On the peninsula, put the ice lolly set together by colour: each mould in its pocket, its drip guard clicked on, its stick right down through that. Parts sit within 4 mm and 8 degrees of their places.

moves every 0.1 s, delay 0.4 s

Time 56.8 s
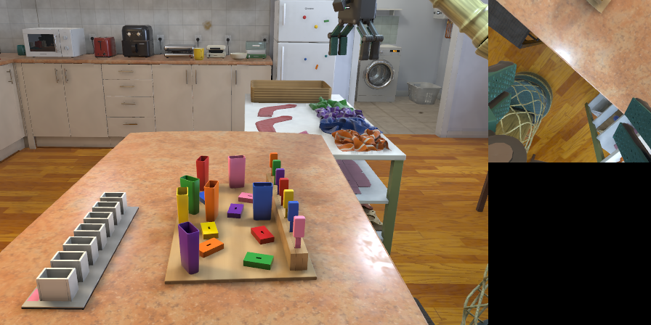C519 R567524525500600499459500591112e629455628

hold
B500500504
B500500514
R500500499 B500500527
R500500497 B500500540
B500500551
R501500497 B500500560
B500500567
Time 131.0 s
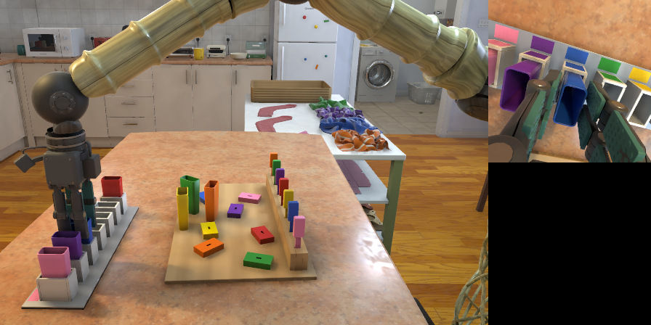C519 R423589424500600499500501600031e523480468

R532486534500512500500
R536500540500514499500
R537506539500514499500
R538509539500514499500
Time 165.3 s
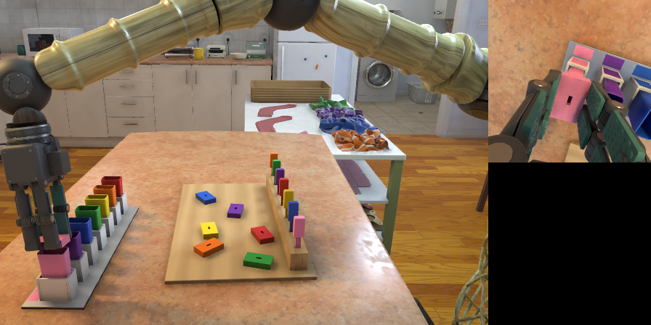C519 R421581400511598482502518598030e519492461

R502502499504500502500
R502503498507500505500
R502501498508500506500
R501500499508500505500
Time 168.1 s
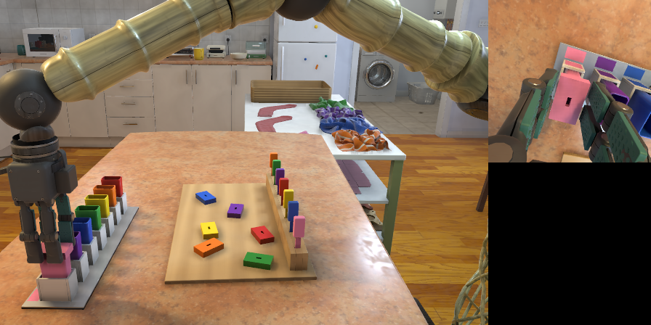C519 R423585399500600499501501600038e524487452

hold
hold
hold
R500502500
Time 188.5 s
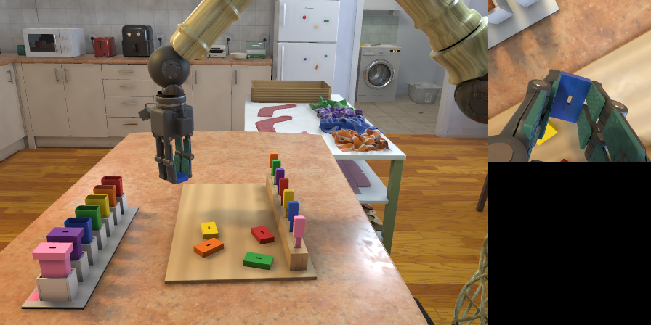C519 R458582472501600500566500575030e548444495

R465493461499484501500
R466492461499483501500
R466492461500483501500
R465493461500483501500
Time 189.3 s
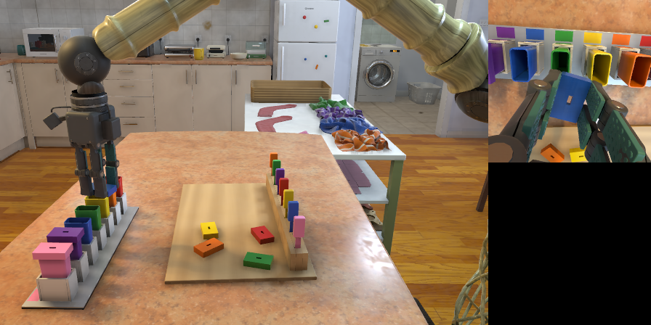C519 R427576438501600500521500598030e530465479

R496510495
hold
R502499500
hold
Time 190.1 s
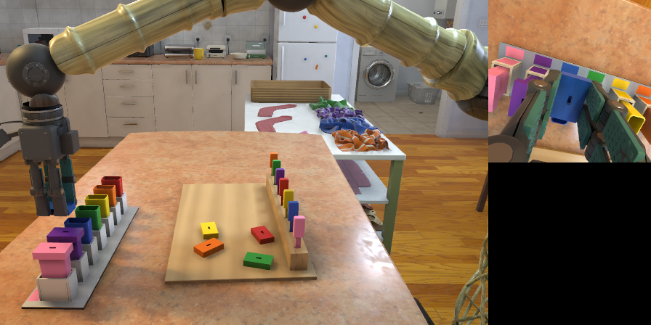C519 R415578425500600500501500600030e522483467

R513504503491500494500
R512503502492500494500
R509502502494500496500e496504519
R505503500497500498500
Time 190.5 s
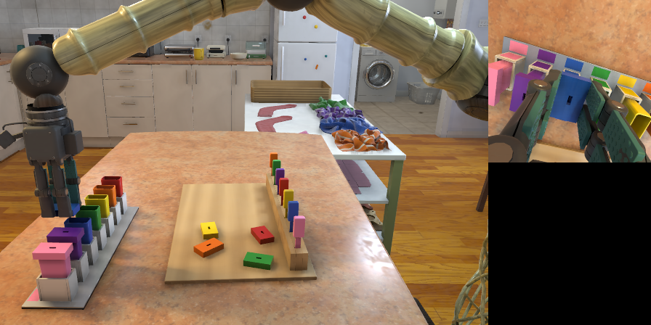C519 R417579425504600494501506600030e521483470

R503504499499500499500
R503503497
R504501496
R504499496
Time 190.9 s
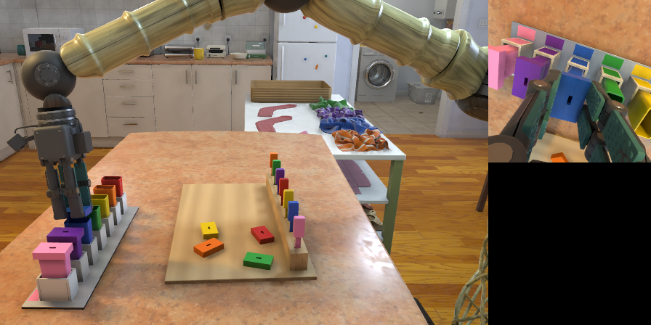C519 R422581426511598483502517599030e520484479

hold
R502501498503500502500
R502503499507500505500
R502502498509500506500
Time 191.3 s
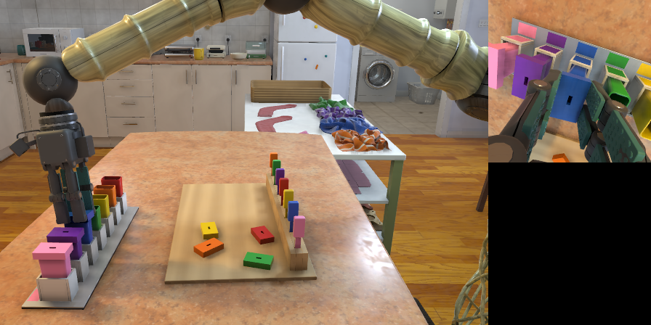C519 R423583425512598483502517599030e520484480

R502500498508500505500
R500501500507500505500
R499503501506500504500
R499505501
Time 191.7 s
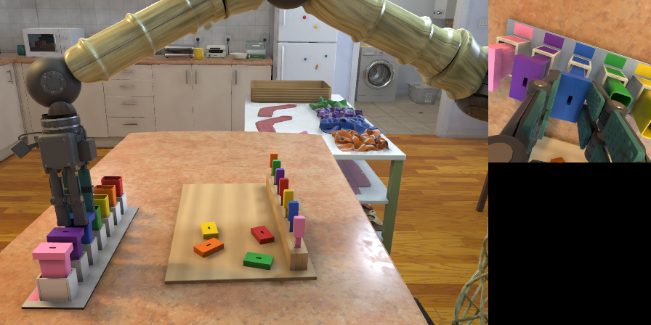C519 R423584425507599489501511599030e521482477

R501508500
hold
hold
R500504500
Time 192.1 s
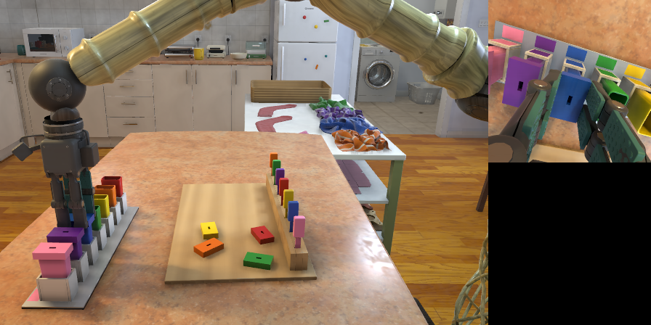C519 R423584424501600499501501600030e524479471

R501501500501500500510
R501500500501500500508
R501499500500500500500
R501498500
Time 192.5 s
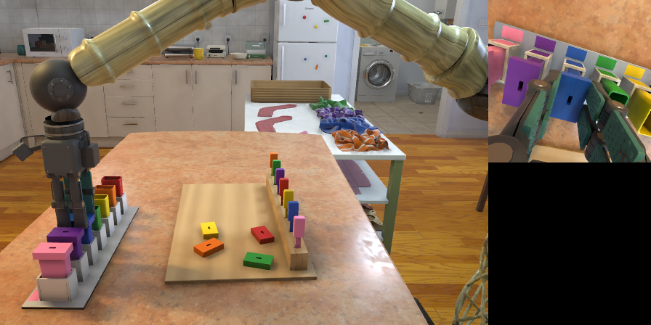C519 R423584424500600499501501600030e524479470

R501497499
R500490499
R500484499
R501488500
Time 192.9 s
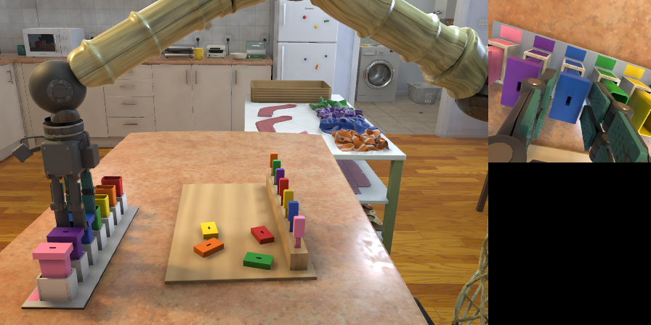C519 R423585425500600500501500600038e524478470

R502497500
hold
R500501500500500501475
hold
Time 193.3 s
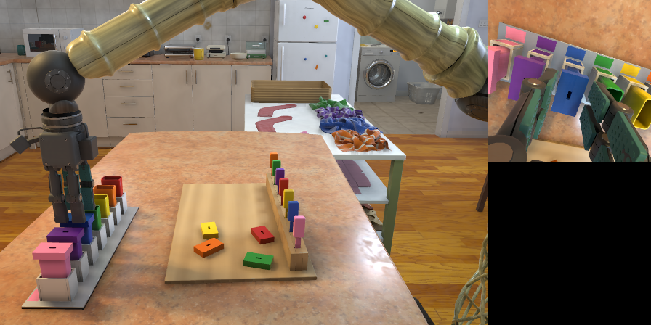C519 R423580424500600499501501600038e525477470

R501498499500500500500
R501499499
R500505500
R500512500
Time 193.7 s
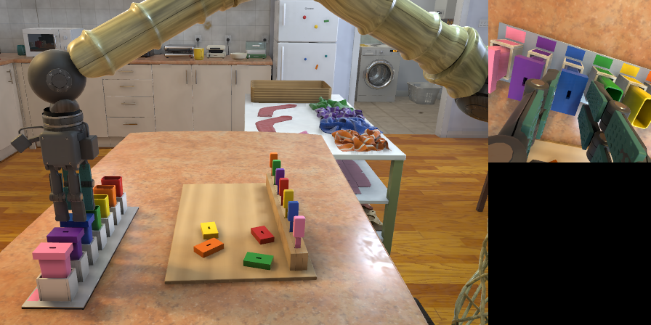C519 R423581425500600499501501600024e525476470

R501518500
R501526500
R501532500
hold
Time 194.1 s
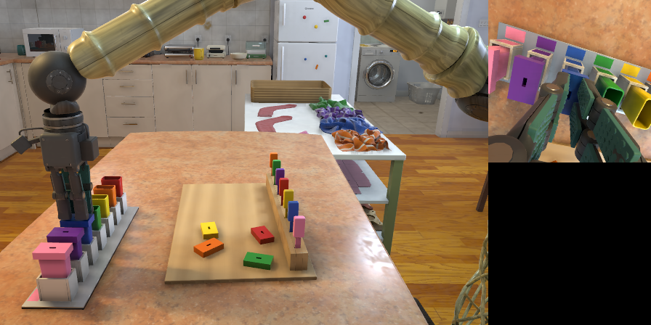C519 R423582424500600499501501600013e525477470

hold
R496505499500500500500
hold
hold
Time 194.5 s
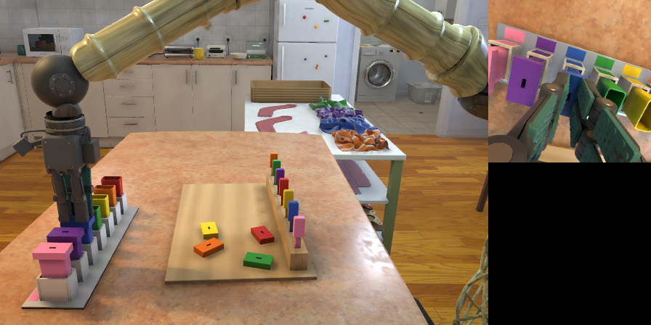C519 R423582424499600499501501600013e524478469

hold
hold
R500512501
R501518502
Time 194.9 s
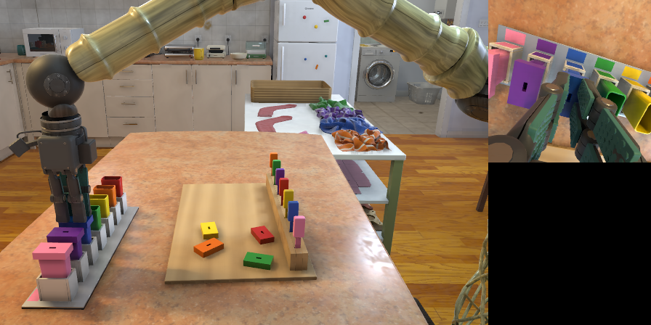C519 R422582424499600500500500600013e524478469

R501524502500500500500
R501529501
R501530501
hold
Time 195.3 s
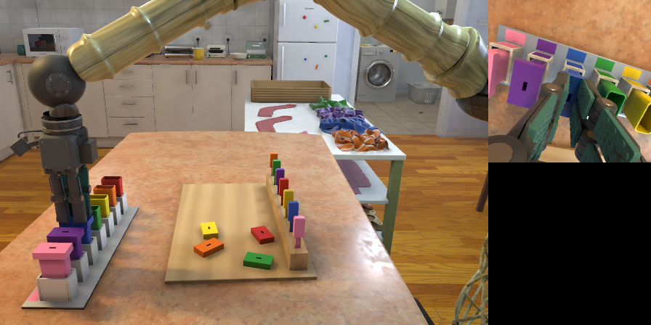C519 R422582424499600499500501600013e524478469

hold
R500514502
R501499502
R504486501
R511476500500501500530
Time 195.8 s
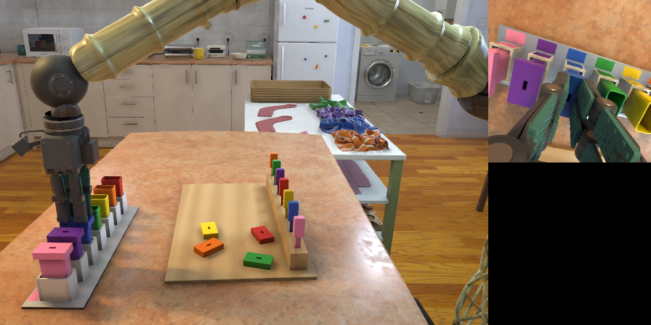C519 R423582424498600499500501600013e524478469

R528478499500503501500
R543492498500504500500e520464510
R549505498500504500500e520467508
R549513498500504499500e520471504
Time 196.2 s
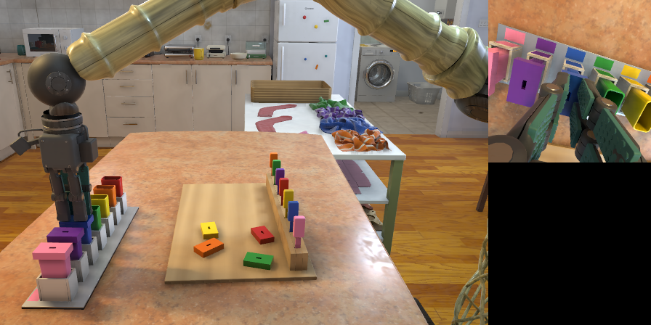C519 R423581424500600499501501600013e526475469

R550515498500504499500e519475500
R550513497500505499500e519477498
R551513497500505499500e518479496
R550514497500504499500e518481495
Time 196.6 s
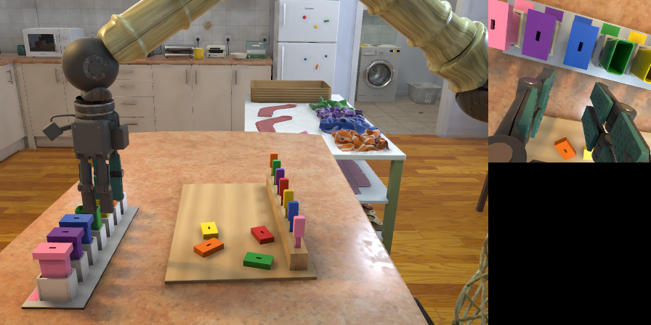C519 R439577424499600499506501600043e534461473

R549514498500504499500e518482493
R549514498500504499500e517484491
R550514497501504500500e517485489
R550514497501505500500e517487488
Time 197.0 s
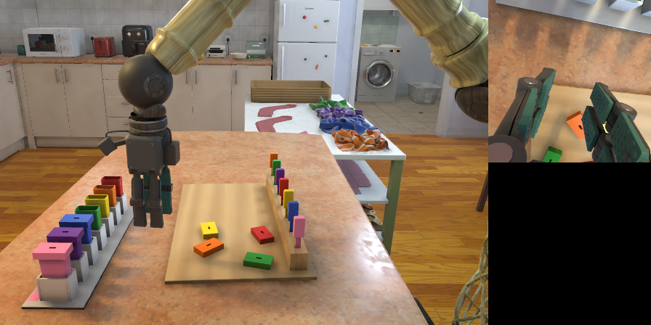C519 R461583423499600499513501599043e542450472

R548513498500504499500e516488487
R545513498500504499500e514490487
R536510498500503499500e511493489
R526507499500502499500
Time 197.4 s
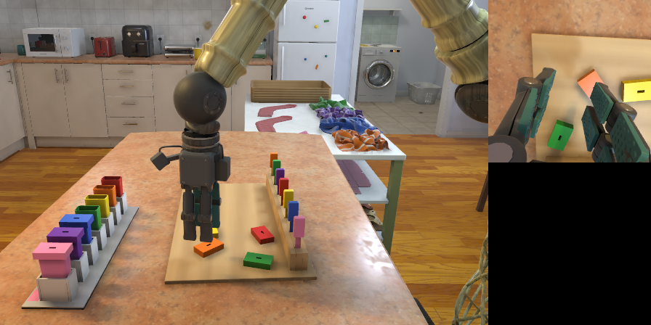C519 R483590422499600499519501598043e551443468

R513504499
R504502500
hold
R500500500
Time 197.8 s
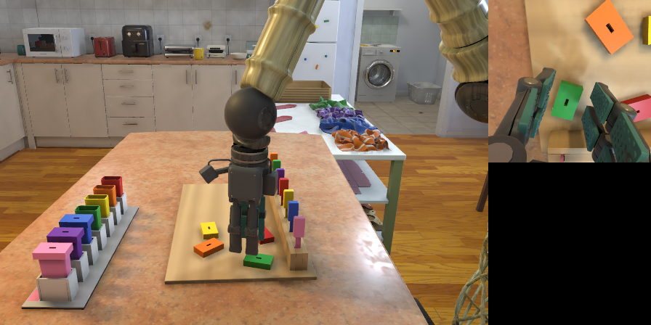C519 R502595421499600500525501597043e558438462

R501500499
R501506498
R501513497500501499500
R500516497
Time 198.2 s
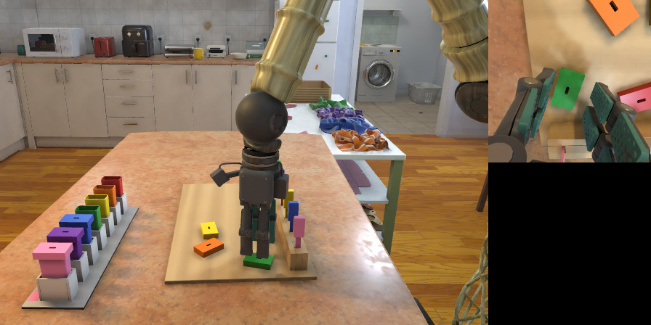C519 R506596421500600500526500597043e559437461

R500515499
R501509500
hold
hold
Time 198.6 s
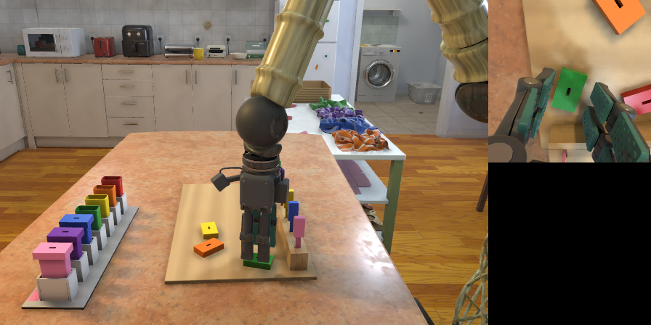C519 R506599421501600500526500597043e557439459

R500500500500500500460
R500500500500500500460
R500500500500500500460
R501500500500500500468
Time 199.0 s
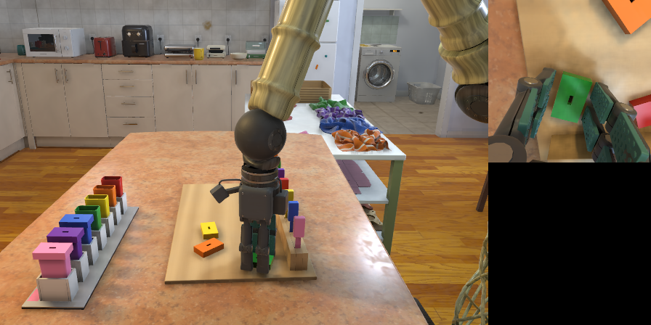C519 R506604420501600500527500596043e554442458

hold
hold
hold
hold
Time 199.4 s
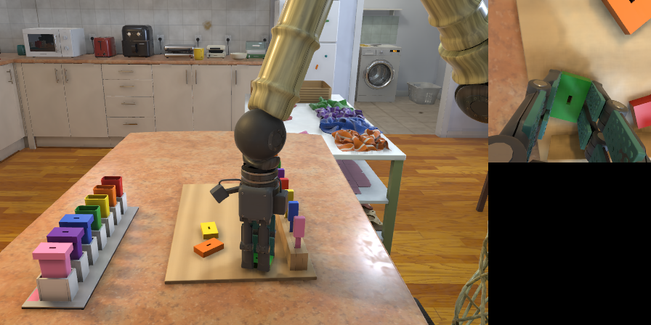C519 R506604420501600499527500596030e554442458

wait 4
R500501500
hold
hold
R495488501500499500500
R488477503
R473475505500498500500
R460480508500496500500
R451484509500496500500e484509524
R449485509500496501500
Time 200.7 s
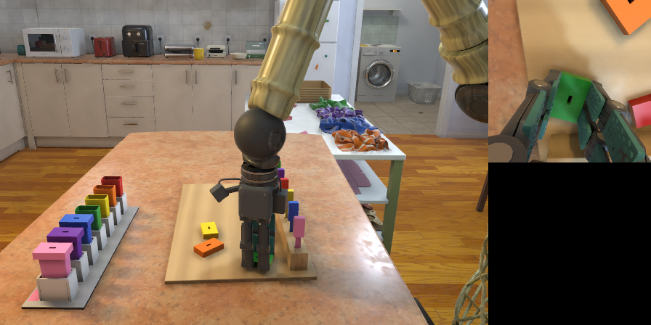C519 R505602421501600500526500597030e555441459

R451484509500496501500
R452484509500496501500
R451485509500496501500
R450485509500496501500
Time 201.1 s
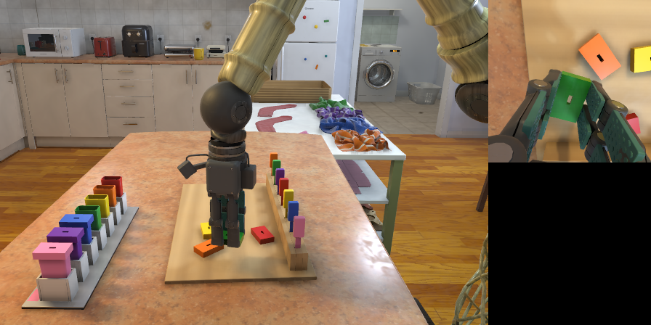C519 R489592424501600499521500598030e552442468

R451485509500496501500
R451484508500496501500e481521510
R451484508500496501500
R451485510500496501500
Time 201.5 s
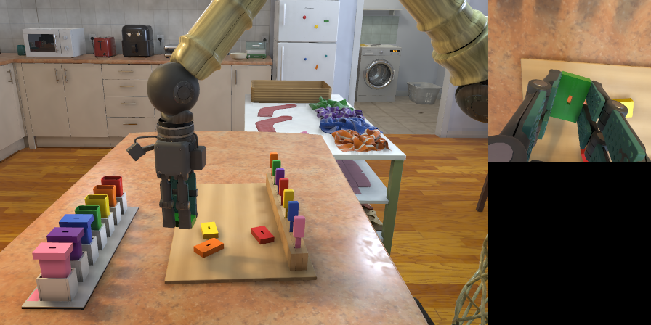C519 R467585428501600499515501599030e544448475

R451485509500495501500
R451486509500496501500
R453493508500496501500
R457503507500496501500
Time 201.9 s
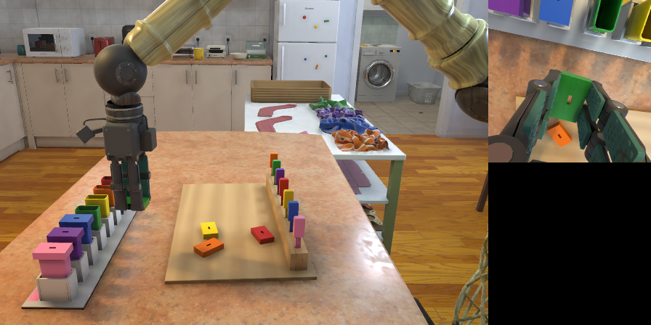C519 R444578432501600499509501600030e536457479

R472514504
R489520501
R499512500
R502502499
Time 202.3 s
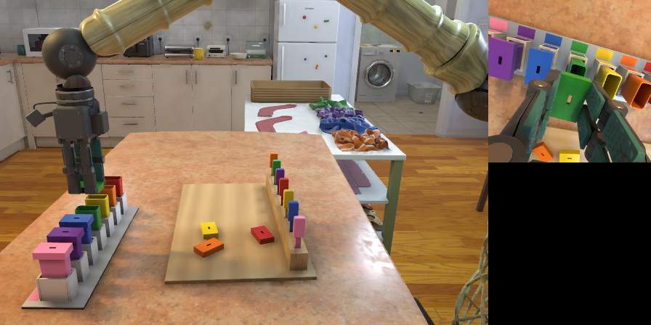C519 R423573436501600499503501600030e527471478

hold
hold
R505502501497500498500
R510502501494500496500
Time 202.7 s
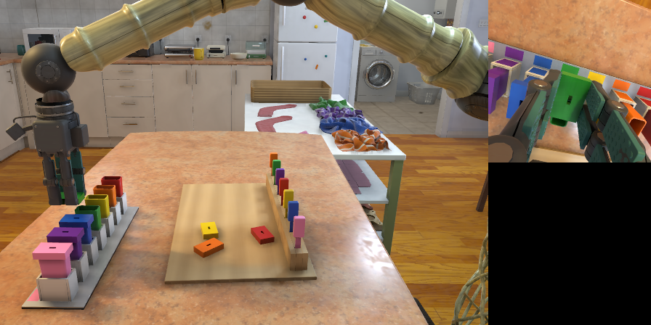C519 R415579438500600499501501600030e522480476

R512502502492500495500
R513502502491500494500
R512503502492500494500
R509502501494500496500
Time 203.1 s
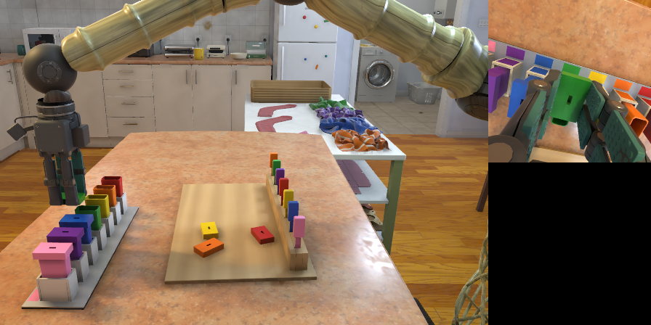C519 R416580437501600498501502600030e522480477

R506503500497500498500
R503503499
R503502497
R504501496
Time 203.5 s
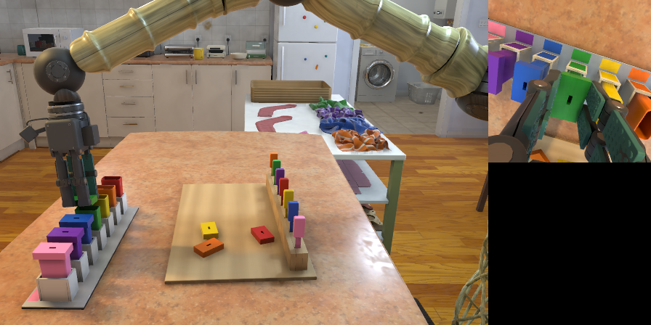C519 R421581439509598485501514599030e521481486

R504500497
R503500498
R502501498503500502500
R502502498507500504500
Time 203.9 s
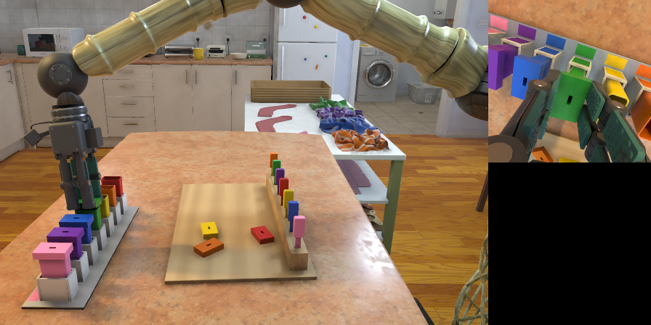C519 R422583438511598483502517599030e521481488

R502502498509500505500e505490485
R502501498508500505500
R501502500507500505500
R500503501506500504500
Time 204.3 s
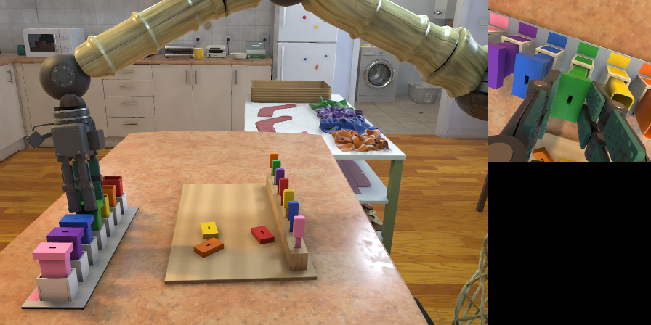C519 R423583437510598484502516599030e521480487

R500506500
R500509500
R500510501
hold
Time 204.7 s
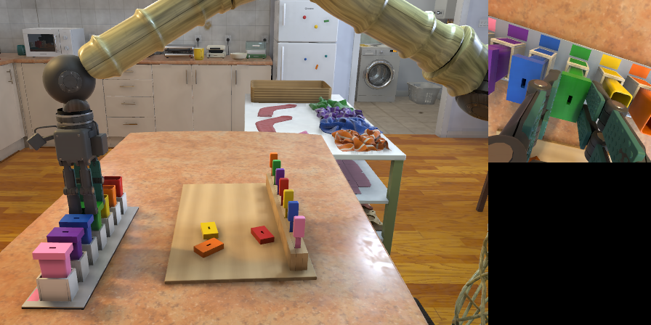C519 R423584437502600496501504600030e524476480

hold
R500506501
R500502501501500500510
R500502501501500500508
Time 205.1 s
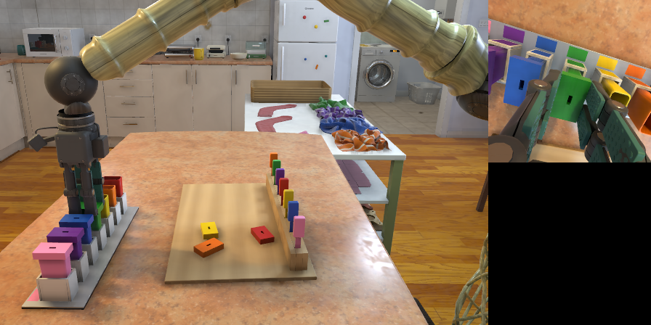C519 R423584437500600499501501600030e524475478

R501502500500500500500
hold
hold
hold
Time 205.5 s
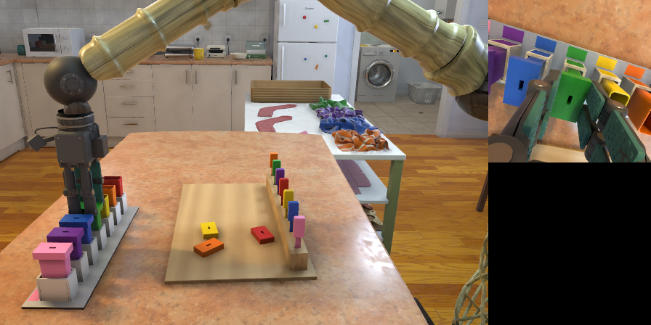C519 R423584437500600499501501600030e524475478

R500498499
R501490499
R501484500
R501488500
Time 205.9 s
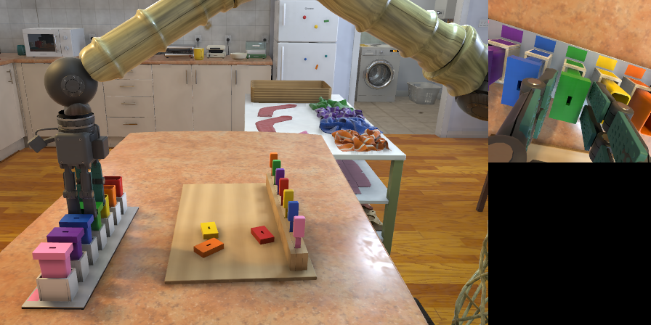C519 R423585437500600499501501600038e524475478

hold
R500501499
R500501499500500500475
hold
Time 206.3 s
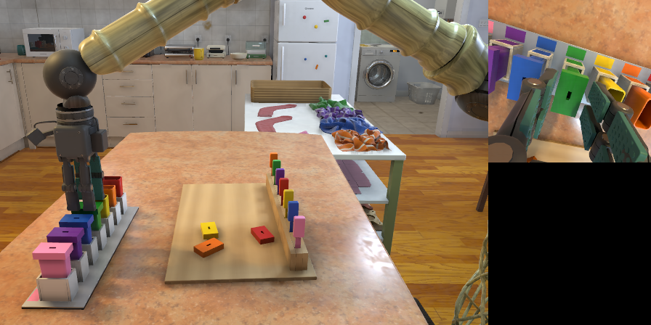C519 R423581437500600499501501600038e525473478

hold
hold
hold
hold
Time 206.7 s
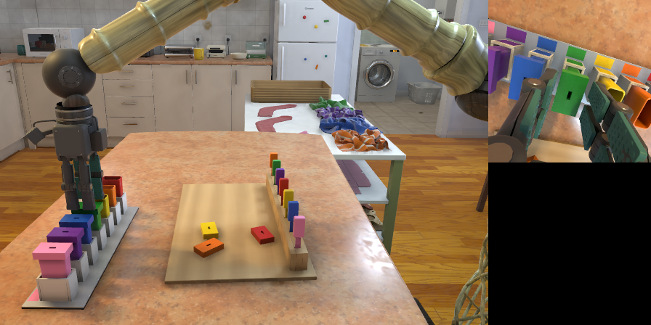C519 R423581437500600499501501600032e525473478

R501503500
R501510500
R501518500
R501526500
R500531500
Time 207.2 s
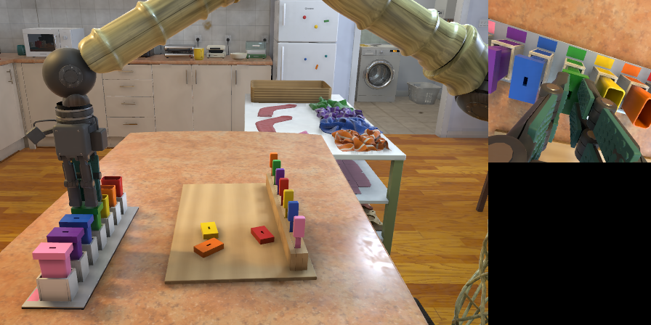C519 R423581437500600499501501600013e525473478

R500531501
R500531501
hold
hold
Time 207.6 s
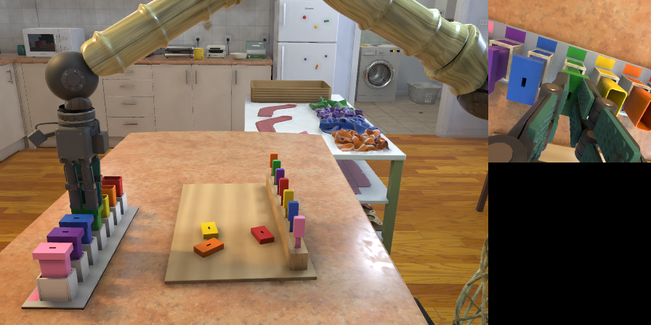C519 R423582437499600499501501600013e524474478

R500514501
R500498501
R502483501500501499500
R506471501500503500530e509484507
R515470503500509501500
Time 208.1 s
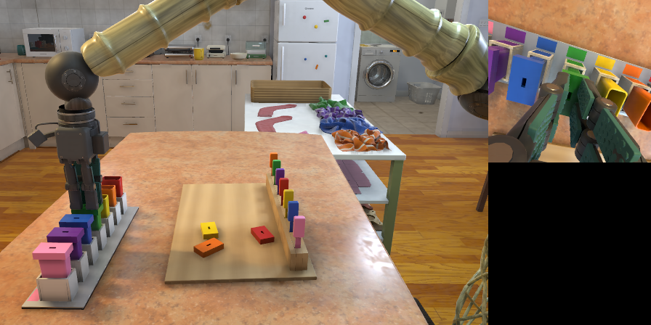C519 R423582437499600499501501600013e524475477

R523481505500515501500
R526496505500517500500
R527508505500518499500
R528513505500519500500
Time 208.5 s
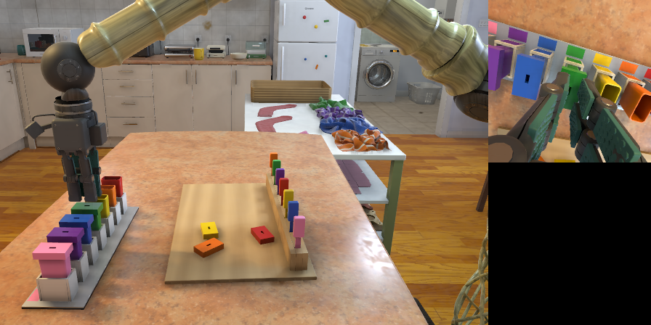C519 R424576437500600500503500600014e527471479

R528513505500518500500
R528512506500518500500
R528513506500519499500
R528513506500519499500
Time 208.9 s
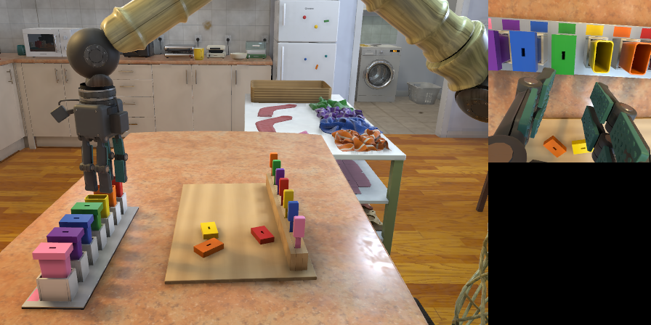C519 R435574440500600499527501596043e534460480

R527513506500518500500
R528513506500518500500
R528513505500518500500e510491491
R527512505500518499500e509492491
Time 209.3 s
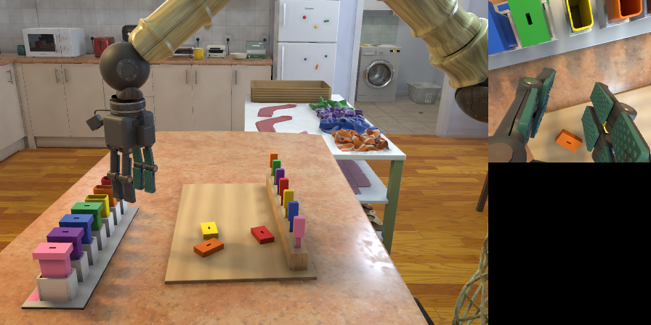C519 R447580442500600499554501584043e540453477

R528513506500518499500e509492488
R528513506501518500500e509493487
R528513506501518500500e509494487
R527512505500518500500
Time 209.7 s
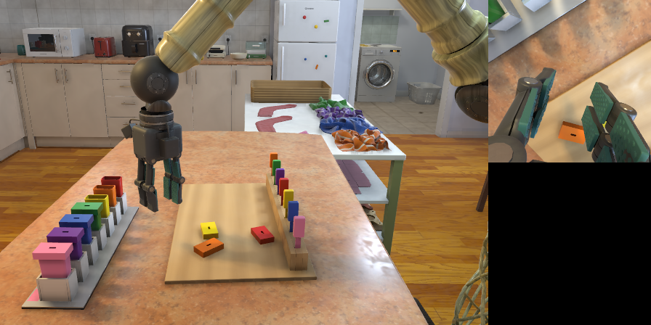C519 R459586445499600499575501566043e545447473

R525512505500517499500
R520510504500514499500
R515507503500510500500
R508503501500505500500
